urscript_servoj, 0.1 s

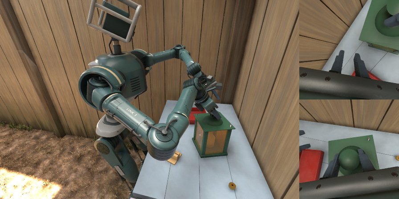R joints 70 28 -72 111 -135 80 54, 510 -18 218, 56 27 -78, 42 -91 -1, 45. L joints 100 42 -104 116 -123 64 14, 523 118 227, 60 -13 -79, -77 -37 -52, 26. Torso joints 432. Base. Camera 385 -665 614, -27 85 -45, 96 27 -6
servoj([1.2223, 0.4873, -1.2647, 1.9428, -2.3482, 1.3931, 0.9371]) # right
rq_move(150) # right
servoj([1.7420, 0.7276, -1.8212, 2.0164, -2.1422, 1.1202, 0.2373]) # left
rq_move(194) # left
set_torso([0.432])
set_base([0.000, 0.000, 0.0000])

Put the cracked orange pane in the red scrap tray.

servoj([1.2399, 0.4845, -1.2521, 1.9460, -2.3276, 1.4107, 0.9348]) # right
rq_move(174) # right
servoj([1.7421, 0.7281, -1.8212, 2.0175, -2.1427, 1.1205, 0.2379]) # left
